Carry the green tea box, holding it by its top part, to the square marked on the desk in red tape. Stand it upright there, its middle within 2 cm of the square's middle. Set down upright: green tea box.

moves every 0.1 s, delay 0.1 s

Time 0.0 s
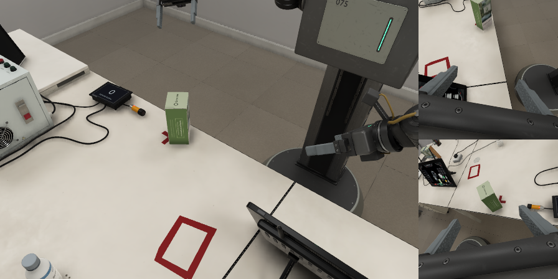C544 R473612502497562421405522521110e521571603 L566627377443567547578527557110e667595347

hold
R500503496
R501508490500499501500
R501515481500498502500
R501521475500497504500
R501526467500495506500
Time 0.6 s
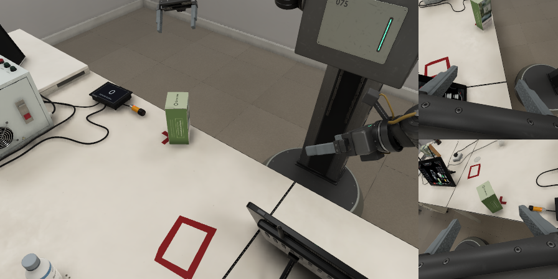C544 R473615498497562421404520519110e519572601 L566627377443567547578527557110e667595347

R502530462501493507500
R503533457501492508500
R503534454501492509500
R504532455500493509500
R504527458500494508500
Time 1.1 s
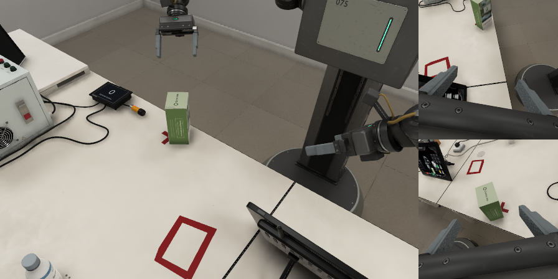C544 R474630478499562422401508508110e504579591 L566627377443567547578527557110e666595347

R504525464500495506500
R503522472500497504500
R502520479500498503500
R501516486
R500510492
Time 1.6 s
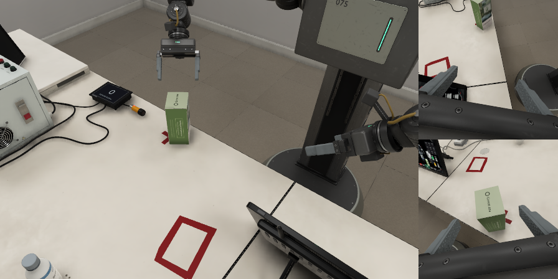C544 R475641464499562422400500501110e492588579 L566627377443567547578526557110e666595347

R500505497
hold
hold
R500501499
R500505495
R500511490499501500500
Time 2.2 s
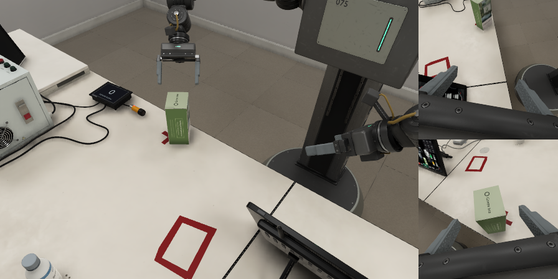C544 R475643462499562422400500501110e490589577 L566627377443567547578527557110e666595347

R499518485
R499522481
R499525477500501500500
R499525476
R500522477
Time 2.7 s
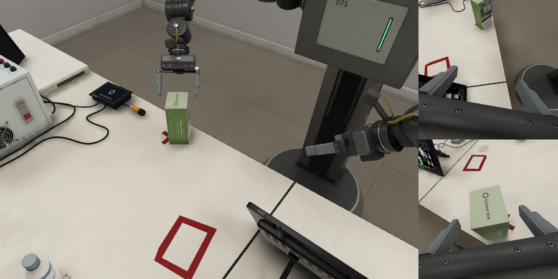C544 R475652455498562421400500502110e486595570 L566627377443567547578527557110e667595347

R500518481
R500513485
R499509489
hold
hold
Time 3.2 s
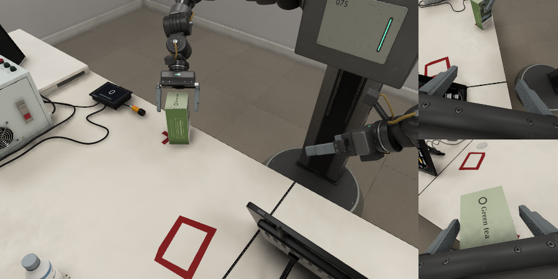C544 R474660447498562421400500503110e483602562 L566627377443567547578527557110e666595347

R500500500
R501500500500500500460
R500500500500500500460
R500500500500500500460
R500500500500500500460
R500499500500500500460
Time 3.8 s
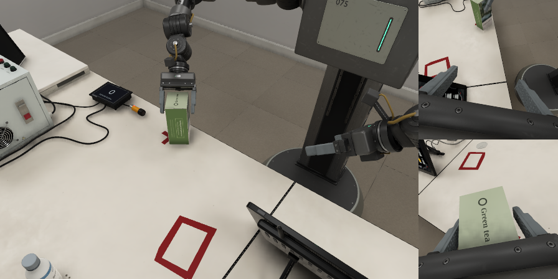C544 R474660446498562421400500503081e482603561 L566627377443567547578526557110e666595347

R500500500500500500460
R500500500500500500490
R500500500500500500490
R500496500500500500490
R500491500
R500483500
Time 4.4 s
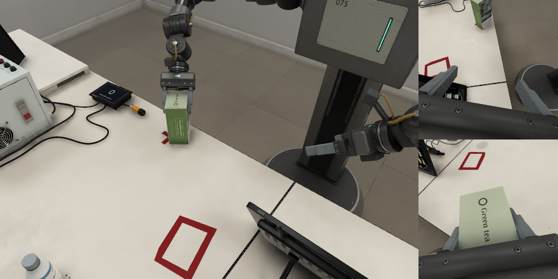C544 R474660446498562421400500503067e482603561 L566627377443567547578526557110e666595347

R501477500
R501475500
R501478501
R500484501
hold
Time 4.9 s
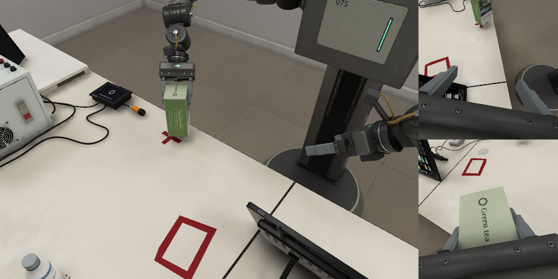C544 R474650446498562421400500503067e482600562 L566627377443567547578527557110e666595347

hold
hold
R501499491500501500500
R502499482
R503499469500502500500e489508471
R503499461500503500500
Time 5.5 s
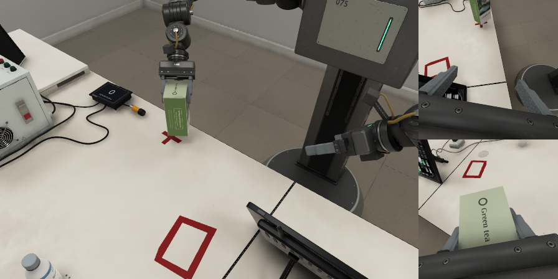C544 R475649443497562421400500504067e481600560 L566627377443567547578527557110e666595347

R504498452500504500500
R505499447500505500500
R505498442500505500500
R505498440500506500500
R506498440500507500500
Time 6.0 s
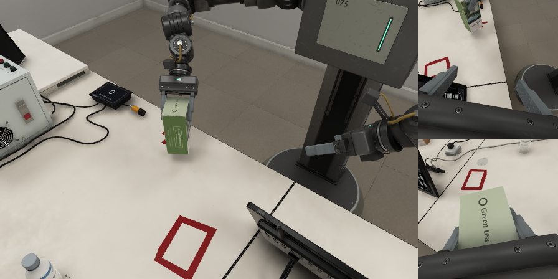C544 R476649421493562422400500510067e476606537 L566627377443567547578526557110e666595347

R506498440500507501500
R506498441500507501500
R505498440500507500500
R505499440500507500500e512499437
R505498439500507500500
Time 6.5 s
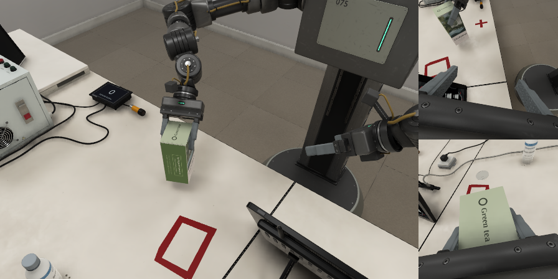C544 R479648393484562423402500520067e476610507 L566627377443567547578527557110e666595347

R505498440500506501500
R505498440499506500500
R505498442499505500500
R505498444499504500500
R505501449
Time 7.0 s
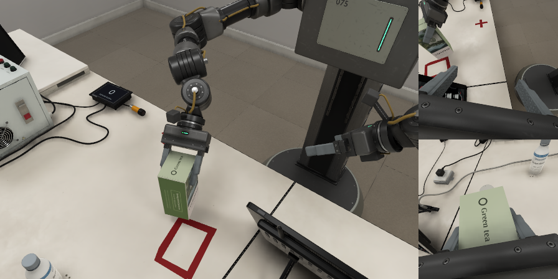C544 R481648364477562425404501529067e486608478 L566627377443567547578526557110e666594347

R504506454
R503515466
R502522476
R501524487
R500523494
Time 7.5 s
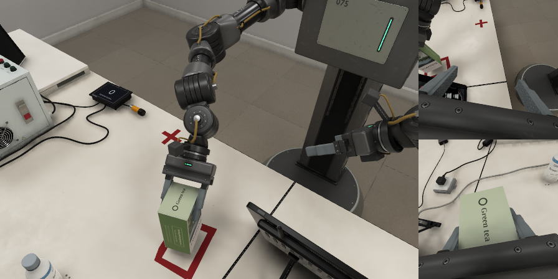C544 R483653344476562425405500531067e499608459 L566627377443567547578526557110e666594347

R499518499
R499513501
hold
R500503501
hold
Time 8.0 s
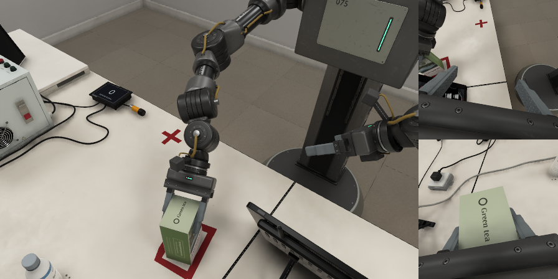C544 R483660342476562425405500531067e502611457 L566627377443567547578526557110e666594347

hold
R500501500500500500540
R500501500500500500540
R500501500500500500540
R500500500500500500536
hold
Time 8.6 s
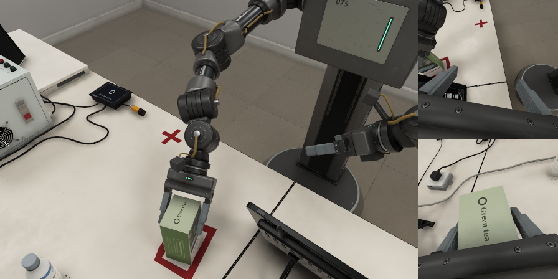C544 R483661342475562425405500531088e502612457 L566627377443567547578526557110e667595347

hold
R500499501
R500493502
R500486504
R501477506
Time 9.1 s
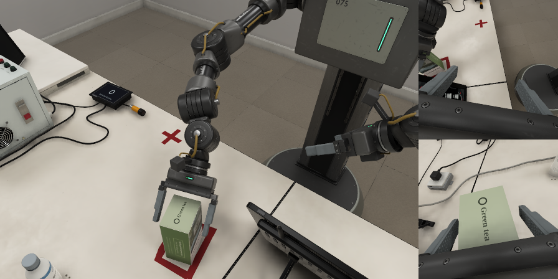C544 R483660342475562425405500531110e502611457 L566627377443567547578527557110e667595347

R503471507
R503463507
R502460506
R502462506
R502465504
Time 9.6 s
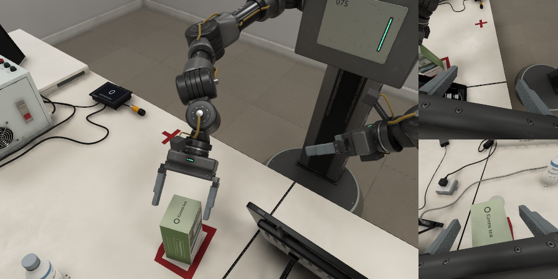C544 R484646345475562425405500531110e497605460 L566627377443567547578527557110e667595347

R501473503
R500479502
R500488501
R500495501
hold
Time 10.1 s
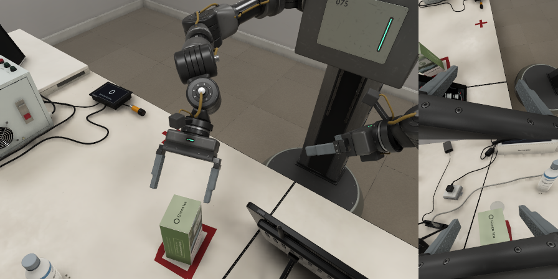C544 R484634347475562425405500531110e496598461 L566627377443567547578527557110e667595347

hold
hold
hold
hold
hold
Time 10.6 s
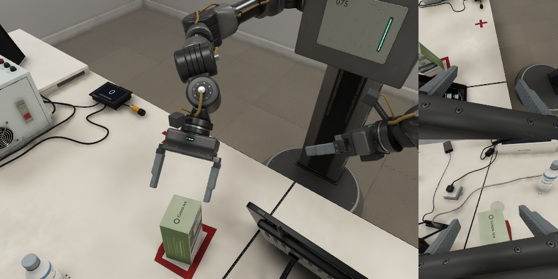C544 R484634347475562425405500531110e496598461 L566627377443567547578527557110e667595347

hold
hold
hold
hold
hold
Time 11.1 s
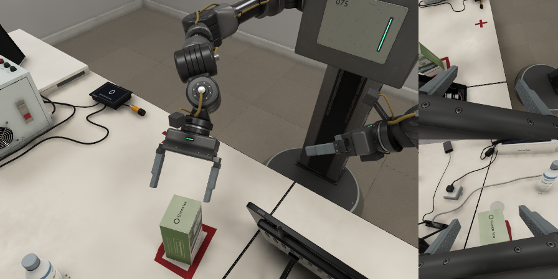C544 R484634347475562425405500531110e496598461 L566627377443567547578527557110e666595347

done
